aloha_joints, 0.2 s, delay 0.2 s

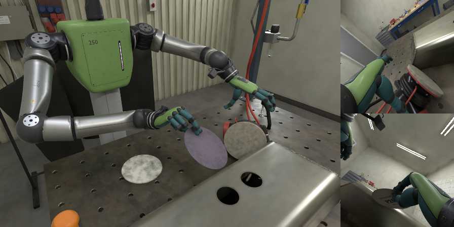R joints 58 22 -88 98 -50 -63 104, 628 53 190, 88 26 -40, 38 11 92, 0, tips 15 39 124, 24 48 125, 7 50 124, -10 42 56, -22 42 51. L joints 58 54 -57 105 31 -77 64, 630 315 173, 20 5 -98, -92 -33 -21, 96, tips 15 37 106, 21 -130 107, 4 -130 108, -12 -131 105, -30 -124 84. Camera 1013 -330 544, -71 52 -47, 60 80 -2
[1.021, 0.940, -0.989, 1.829, 0.541, -1.352, 1.125, 1.00, 0.015, 0.037, 0.106, 0.021, -0.130, 0.107, 0.004, -0.130, 0.108, -0.012, -0.131, 0.105, -0.030, -0.124, 0.084, 1.004, 0.390, -1.529, 1.716, -0.866, -1.093, 1.809, 0.00, 0.015, 0.039, 0.124, 0.024, 0.048, 0.125, 0.007, 0.050, 0.124, -0.010, 0.042, 0.056, -0.022, 0.042, 0.051]

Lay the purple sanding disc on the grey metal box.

[1.021, 0.939, -0.989, 1.829, 0.541, -1.353, 1.125, 1.00, 0.015, 0.037, 0.106, 0.021, -0.131, 0.107, 0.004, -0.131, 0.108, -0.012, -0.131, 0.105, -0.030, -0.125, 0.084, 1.033, 0.504, -1.500, 1.671, -1.022, -1.050, 1.983, 0.00, 0.019, 0.070, 0.107, 0.018, 0.031, 0.117, 0.005, 0.037, 0.116, -0.011, 0.042, 0.057, -0.021, 0.042, 0.052]
